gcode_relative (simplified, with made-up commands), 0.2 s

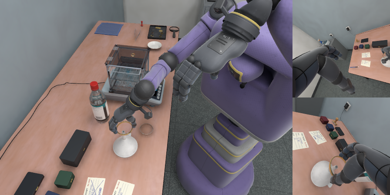R 632 -176 163, -5 1 -100, 93 -37 -5, 61, tips 17 2 106, 26 78 107, 7 79 107. L 552 59 538, 0 0 -100, -100 0 0, 83, tips 17 11 104, 26 -92 107, 7 -92 107. Camera 822 251 820, -39 -57 -72, -82 57 0

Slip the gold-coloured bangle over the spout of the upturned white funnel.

T1 G91 G1 X2.6 Y-3.5 Z-13.7 A0.4 B-0.2 C0.0 S45.6
